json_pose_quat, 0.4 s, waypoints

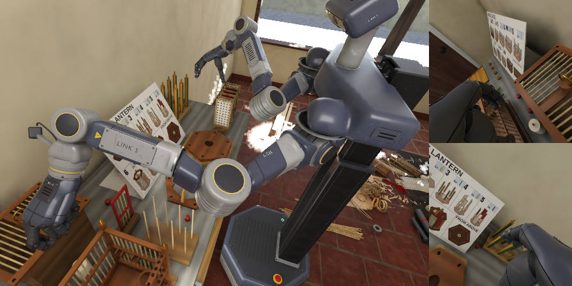R 477 -133 331, 0 0 -100, 100 0 0, 96, tips 15 -12 123, 21 106 124, 4 106 125, -13 107 122, -28 104 102. L 582 572 254, 0 -1 -100, -9 -100 1, 51, tips 15 -14 124, 24 -79 125, 6 -80 125, -10 -40 66, -21 -39 60. Base. Camera 228 723 735, 17 -74 -65, -95 -30 9
{"right": {"position": [0.477, -0.133, 0.331], "rotation": [0.000, -0.707, -0.707, 0.002], "gripper": 0.096, "thumb": [0.015, -0.012, 0.123], "index": [0.021, 0.106, 0.124], "middle": [0.004, 0.106, 0.125], "ring": [-0.013, 0.107, 0.122], "little": [-0.028, 0.104, 0.102]}, "left": {"position": [0.582, 0.572, 0.254], "rotation": [0.006, 0.999, -0.045, -0.001], "gripper": 0.051, "thumb": [0.015, -0.014, 0.124], "index": [0.024, -0.079, 0.125], "middle": [0.006, -0.080, 0.125], "ring": [-0.010, -0.040, 0.066], "little": [-0.021, -0.039, 0.060]}, "base": [0.000, 0.000, 0.000]}

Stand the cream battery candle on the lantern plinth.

{"right": {"position": [0.476, -0.133, 0.331]}, "left": {"position": [0.587, 0.581, 0.240], "rotation": [0.001, 1.000, -0.028, -0.001], "thumb": [0.015, -0.013, 0.124], "ring": [-0.010, -0.041, 0.066]}}
